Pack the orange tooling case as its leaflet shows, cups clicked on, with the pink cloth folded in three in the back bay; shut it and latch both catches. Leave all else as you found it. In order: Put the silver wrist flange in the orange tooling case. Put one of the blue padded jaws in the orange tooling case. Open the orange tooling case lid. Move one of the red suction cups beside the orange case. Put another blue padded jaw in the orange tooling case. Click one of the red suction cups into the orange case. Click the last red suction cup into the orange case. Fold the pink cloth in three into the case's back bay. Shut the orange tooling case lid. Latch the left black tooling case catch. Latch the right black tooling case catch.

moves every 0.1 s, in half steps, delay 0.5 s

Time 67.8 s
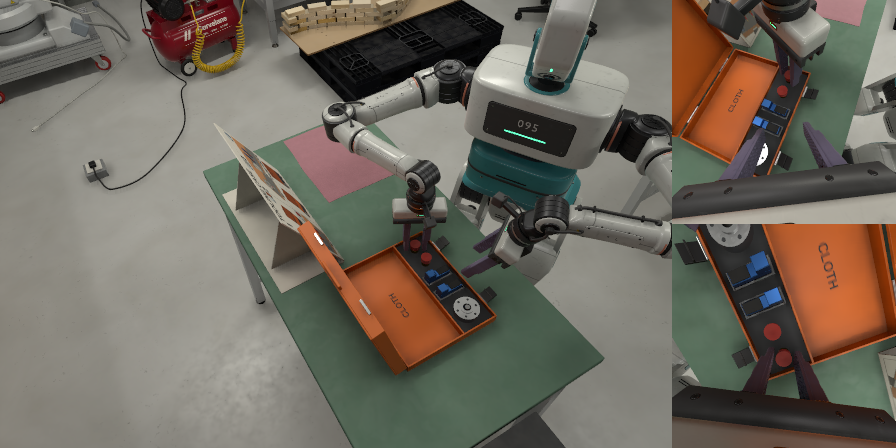C550 R543760444500600500400500501036e496698502 L572741418461589523551500586070e672684385

R500486500
hold
hold
R500498500 L500498500
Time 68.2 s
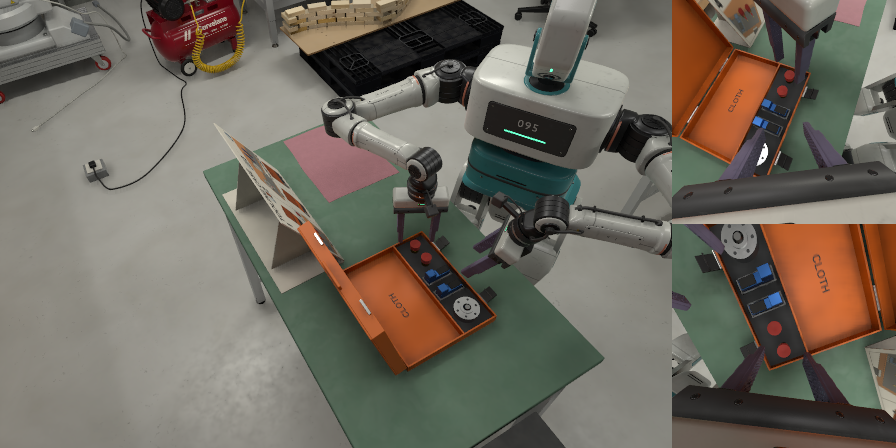C550 R543751444500600500400500501070e495694501 L572741418461589523551500586070e672684385

R500488500e500486500 L500488500e500488500
R500474500e500470500 L500472500e500472500
R500460500e500460500 L500458500e500460500
R500450500e501454498 L500450500e500456500
R500448500e501454498 L500450500e500454500
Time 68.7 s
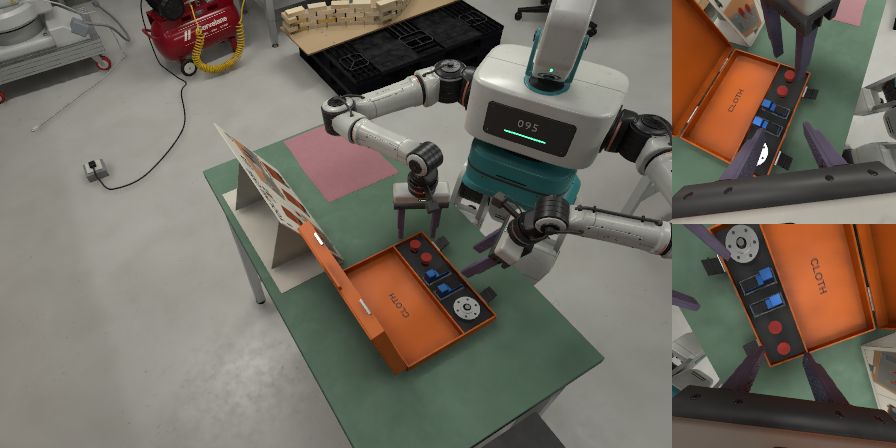C550 R543747444500600500400500501070e495692500 L572741418461589523551500586070e672684385

R500454500e501456498 L500454500e500456500
R500460500e500458500 L500458500e500458500
R500462500e500460500 L500462500e500460500
R500462500e500462500 L500464500e500462500
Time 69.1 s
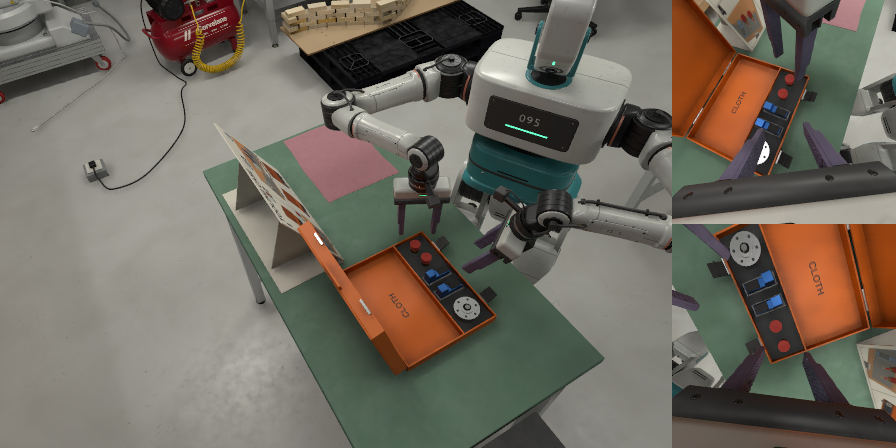C550 R543743444500600500400500501070e495687500 L572736418461589523551500586070e672679385

R500464500e500464500 L500464500e500464500
R500472500e500468500 L500472500e500468500
R500486500e500478500 L500486500e498480499
Le500490500
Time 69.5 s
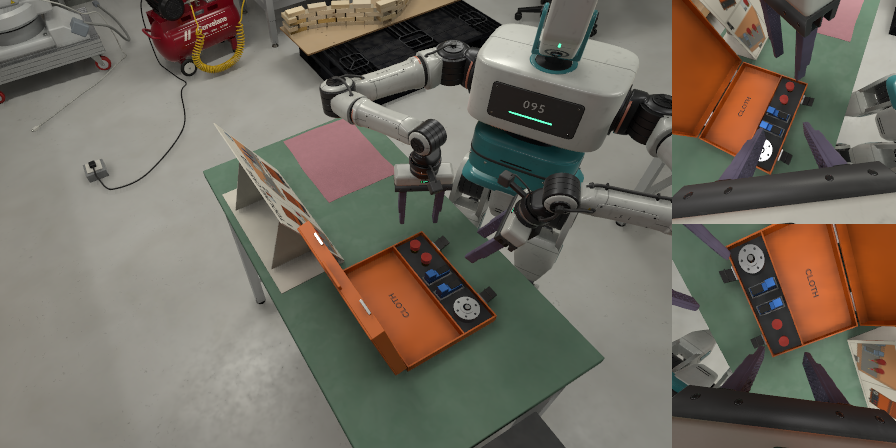C550 R543730443500600500400500501070e495677500 L572724417461589523551500586070e672669385

hold
L500500500
hold
hold
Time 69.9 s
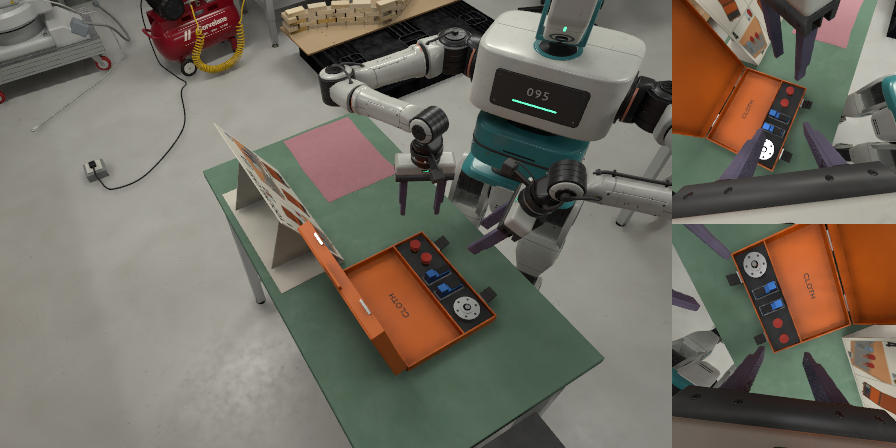C550 R543723444500600500400500501070e495669500 L572717418461589523551500586070e672661385

B495500494
B486500481
R500498504 B474501466
B464502453
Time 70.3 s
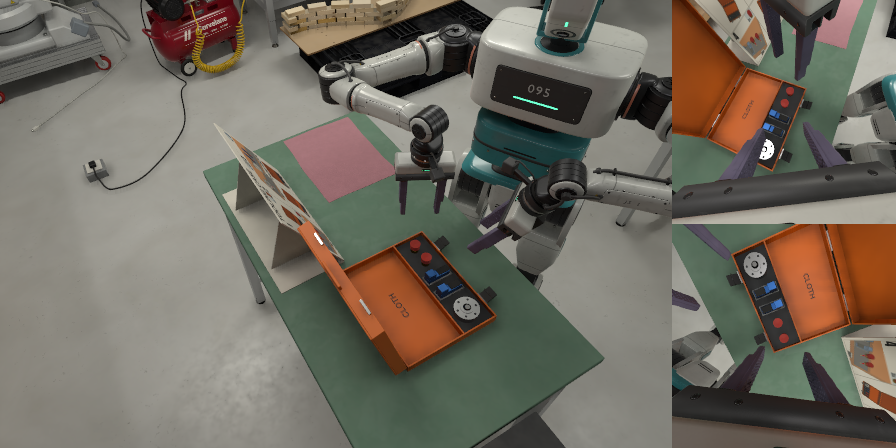C550 R543722444500600500400500501070e495668500 L572716418461589523551500586070e672659385

L500498504 B456502442
B451503435
R499500502 B448503432
B449503433
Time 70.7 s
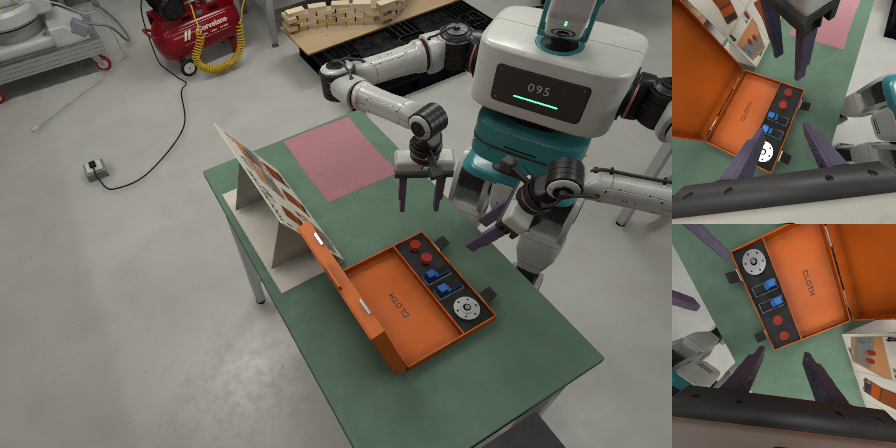C550 R542723447500600501400500504070e497668506 L571717421462589524553500585070e671659386

B452503437
B458503444
B466502455
B477501468
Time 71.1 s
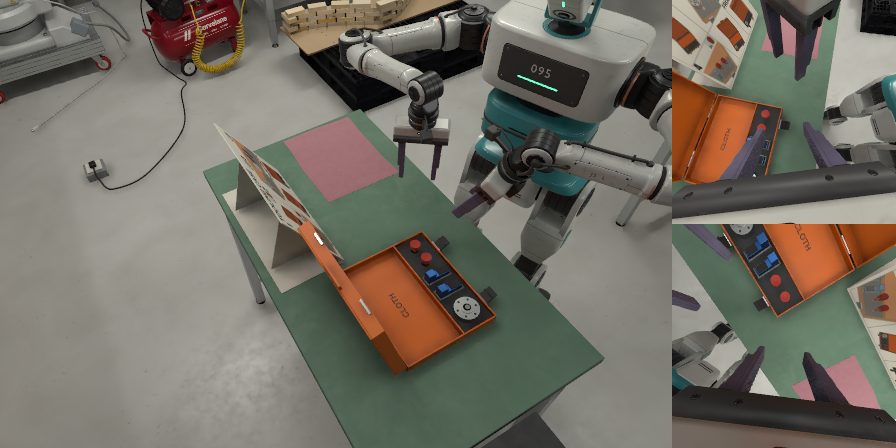C550 R545722478500600500402500521070e510668543 L569716447466589530567500574070e660659395

B488500483
R497502496 B500500492
R498502495 L500502496 B513500486
R499502497 L499502497 B526499470
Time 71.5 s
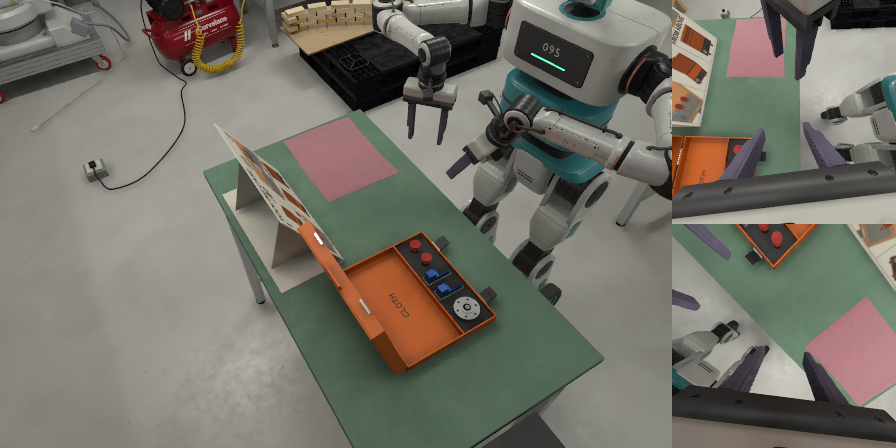C550 R555722512500600500408500539070e533668583 L572716476473589536580500560070e651659407

L496502500 B537498454
R496502503 B546497443
L496500503 B552497436
B555497433
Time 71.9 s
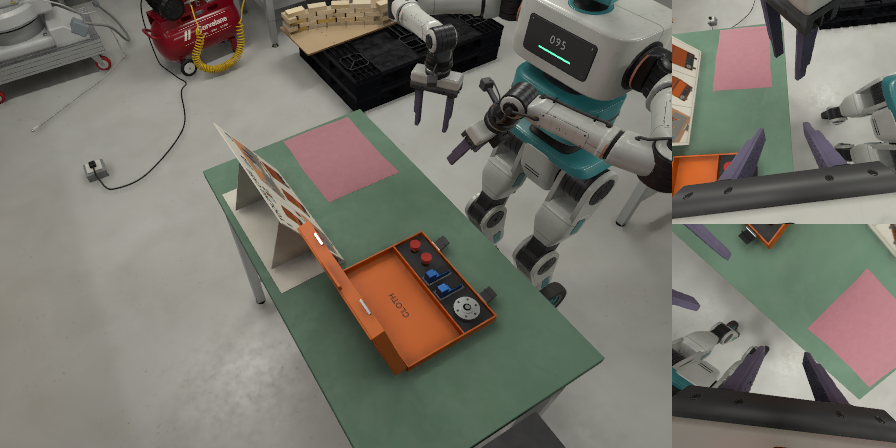C550 R559722522500600500411500545070e542668594 L574716486475589538584500555070e648659411

R499500502 B554497433
R499500502 L500500500 B549497438
B542497447
B532498460
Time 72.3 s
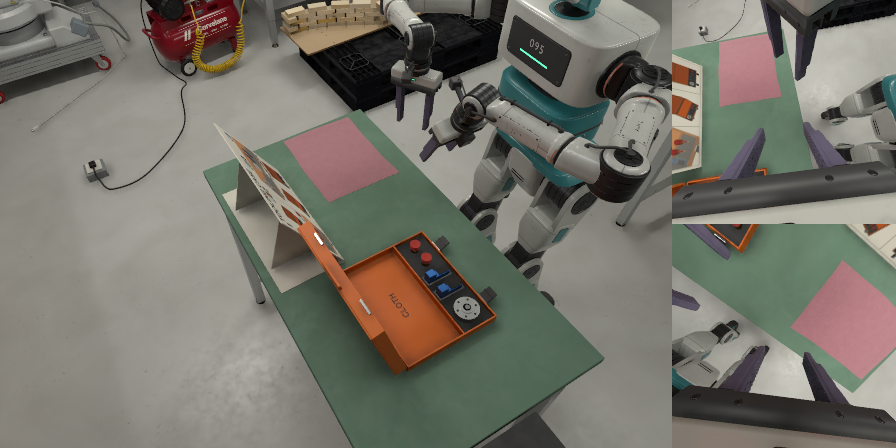C550 R544722528500600500418500557070e536668602 L554716490480589541590500543070e618659407

R503498499 B520499475
L504498497 B508500490
R504498497
hold
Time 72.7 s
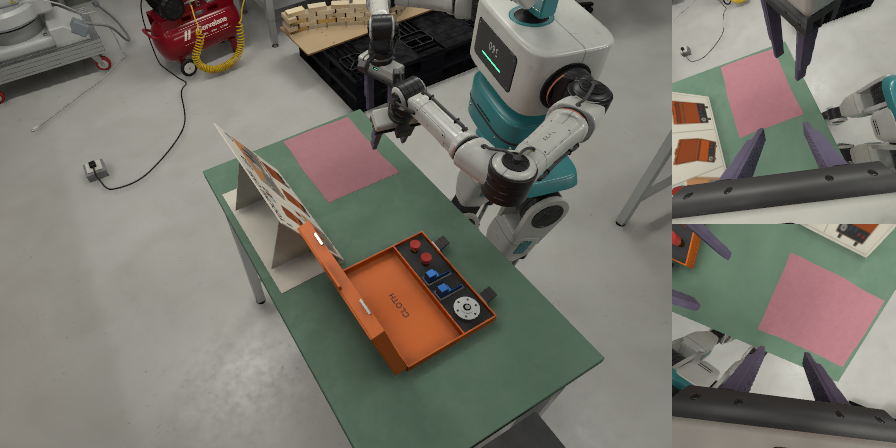C550 R522723542501600500431500572070e530668615 L524716502489589544597500524070e570659408

hold
hold
hold
hold
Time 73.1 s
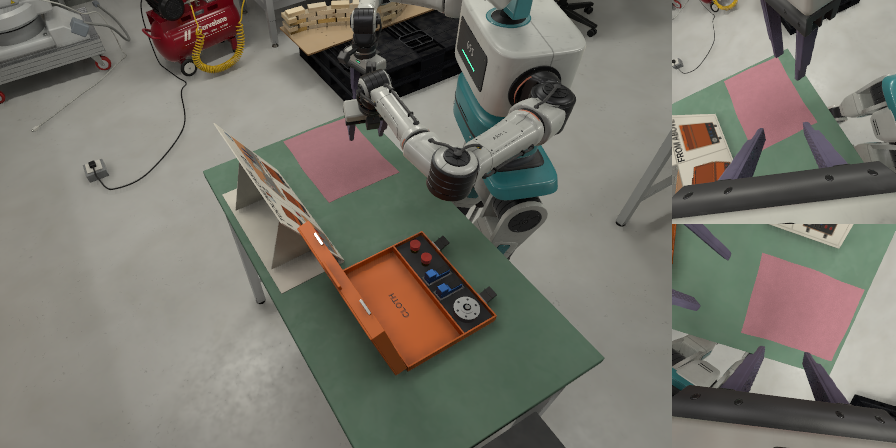C550 R514723549501600500437501578070e528668622 L512717510493589545599500515070e550659412

R504522496498504504500 L481510502492514507500
R509548491496510509500 L460524505484528514500
R512574490492514512500 L437540509475544519500
R514590485490518515500 L423550511466558523500
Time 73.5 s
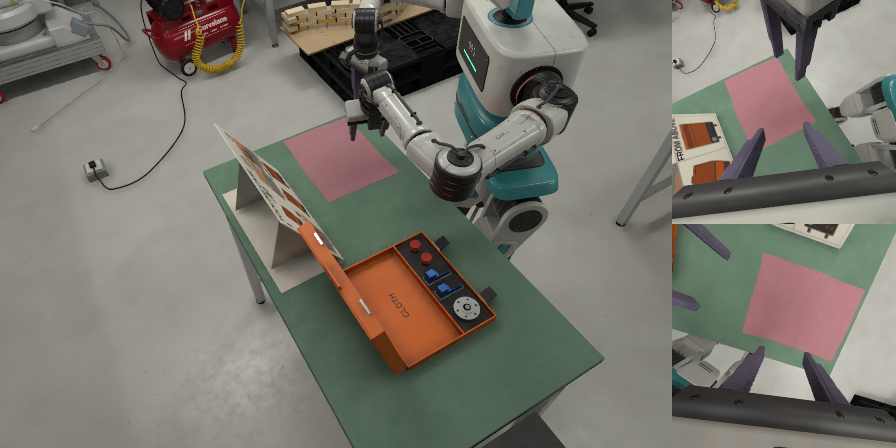C550 R514722549501600500437500578070e528668621 L513716509493589545599500516070e551659411

R515596483489518517500 L418560513463564526500
R514592485488516514500 L420566514462568523500e455506600
R510572489493510510500 L423570520461570521500e460506612
R504550496496504504500 L427572526460570518500
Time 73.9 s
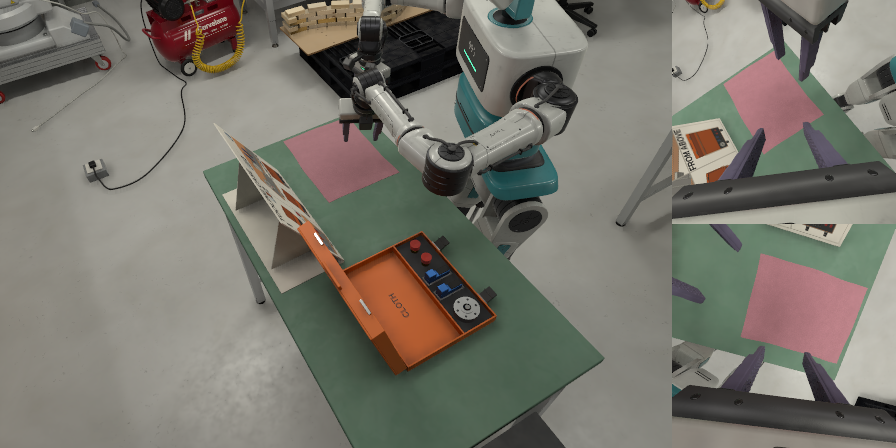C550 R515728548497600499440499580070e529670622 L509719510493591540600506505070e548660415

R501526498 L435576528460564514500
L444576528464554509500
L463564520477536506500
L482548509488518505500
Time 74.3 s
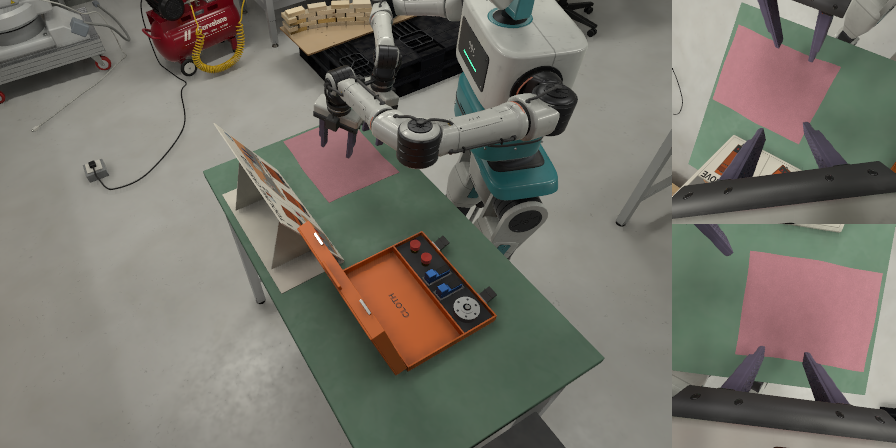C550 R519750544485599492452500588070e532682624 L489734513490598515584516448070e537661436

L493526501
L497508501
hold
hold
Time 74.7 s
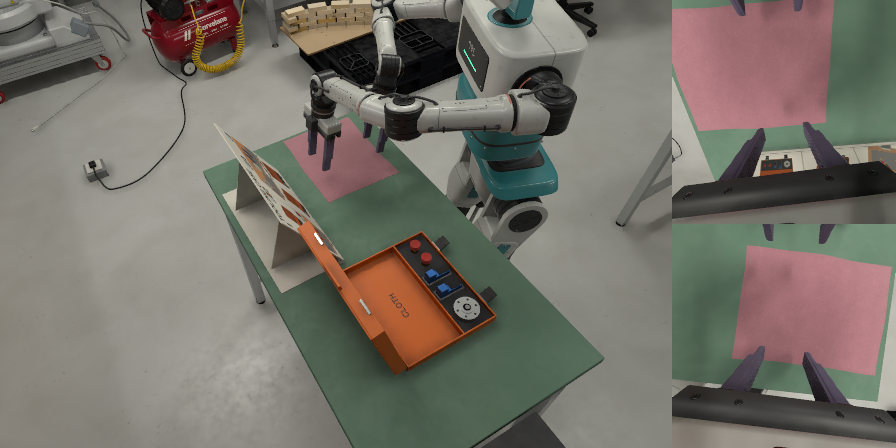C550 R519755544483598491453500588070e534685624 L476750520486599493551502414070e532667464

hold
R502516501 L502516501
R502532501 L502534501
R502538501 L502540501
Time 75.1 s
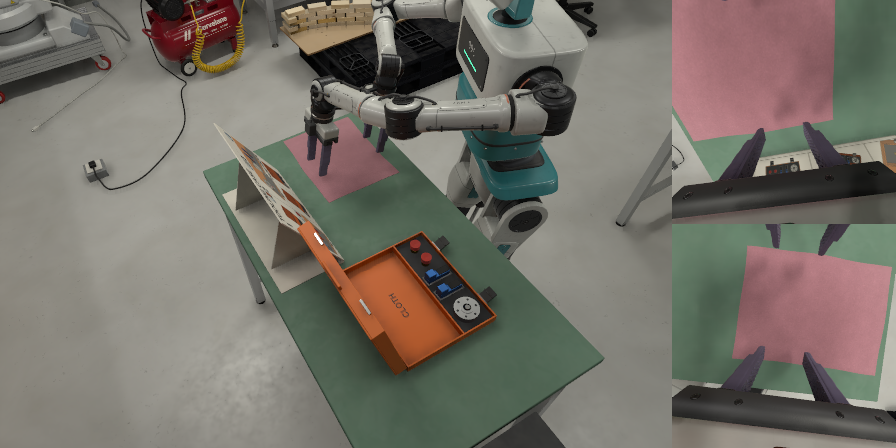C550 R519755543483598491453500588070e534685625 L475755520483598491547500412070e533671469

R500536500 L501536503499498502500
R500532500 L502530501
R500526500 L500524500500500500500e503508508
R500518500 L500518500
R500512500 L500512500
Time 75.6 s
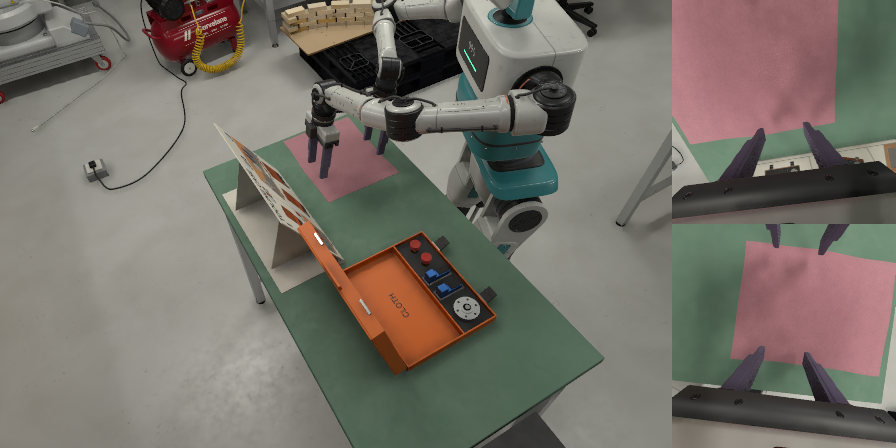C550 R519758544484598491453500588070e534687625 L475758520483598491547500412070e533674470

L500508500
R500510500500500500500
hold
hold
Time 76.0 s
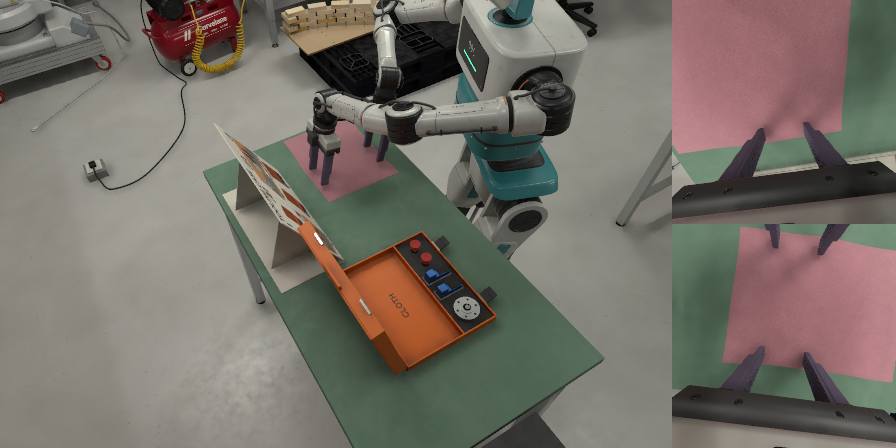C550 R519766544483598491453500588070e536690624 L475766520483598491547500412070e534677472

R502508501
hold
hold
R502506501500502500490 L500508500500500500490
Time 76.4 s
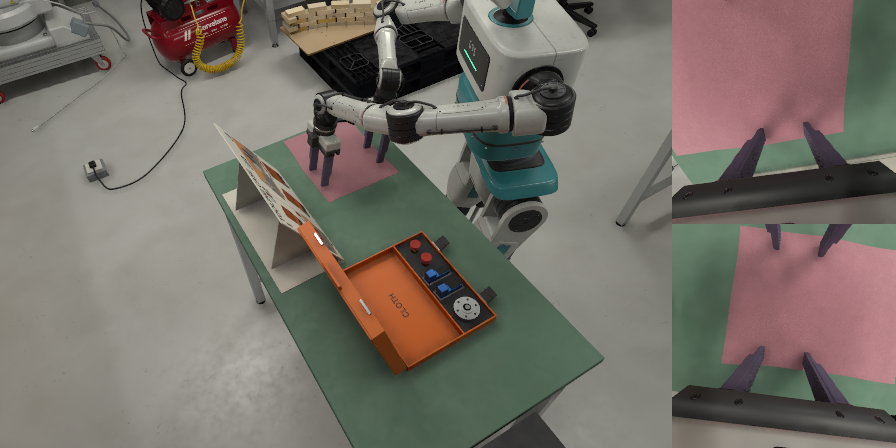C550 R519766543483598491453500588070e536691624 L475766520483598491547500412070e534678473

R502506501500502500490 L500508500500500500490
R502508501501500498490 L500508500500500500490
R499508502501500498490
R499508502500500500490 L500508500501500498490
R501506503500500500490 L500508500501500498490
R501508503501500498490 L500508500500500500490
R501508503501500498490 L501508498500500500490
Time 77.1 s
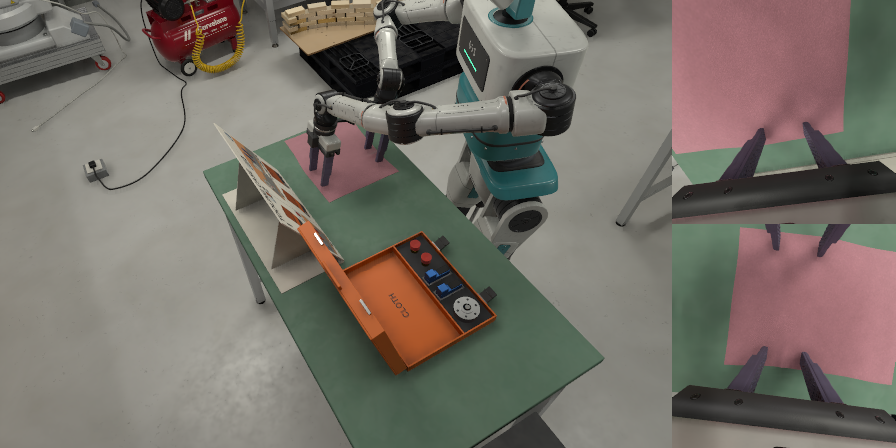C550 R519766543482598491453500589061e536691624 L475766520483598491547500412061e534678472

R501508503501500498490 L499508497500500500490
R502508501500500500490 L499508497500500500490
R502508501500500500490 L500508500500500500490
R501508503501500498490 L500508500500500500490
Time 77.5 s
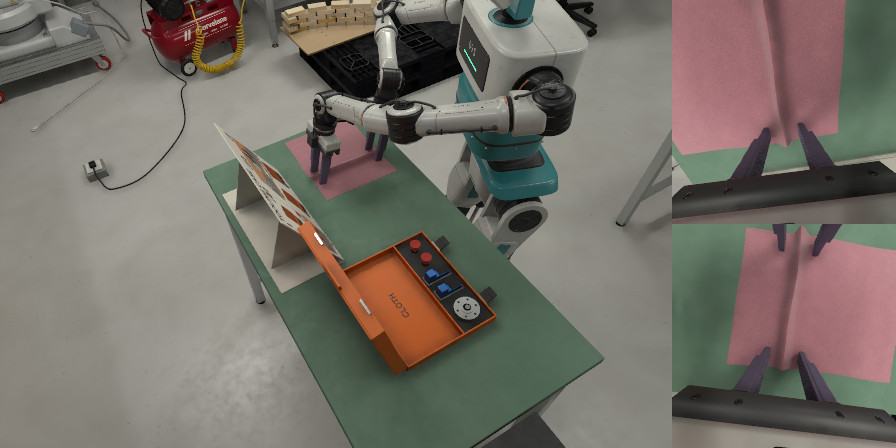C550 R519766543482598491453500588051e536691624 L475766520483598491547500412043e534678473

L500508500500500500490
R501508503501500498490 L501508498500500500490
R501508503500500500490 L501508498501500498493
R502508501500500500490 L501508498501500498494
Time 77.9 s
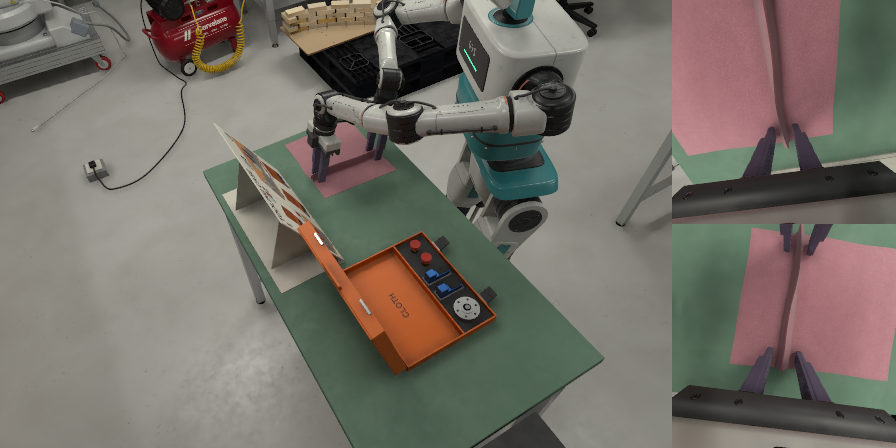C550 R519766543482598491453500588041e536691624 L475766520483598491547500412024e534678472

R502508501501500498490
R502508501501500498494
R502508501501500498494
hold
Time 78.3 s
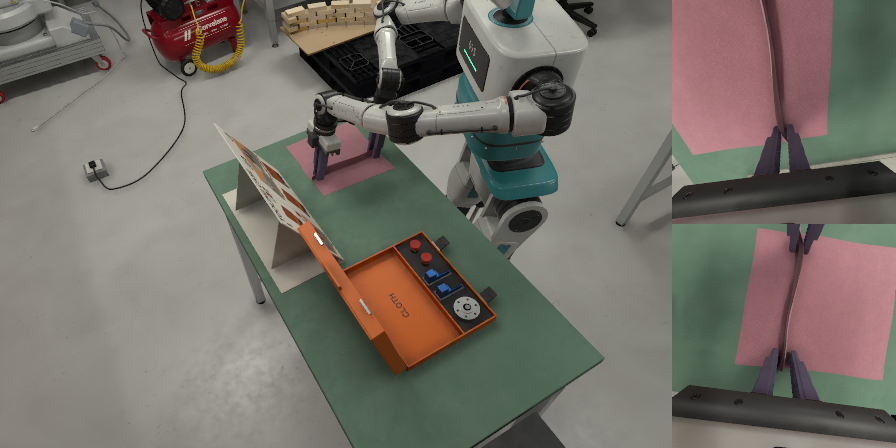C550 R519766543483598491453500588021e536691624 L475766520482598491547500412005e534678472

hold
hold
hold
hold
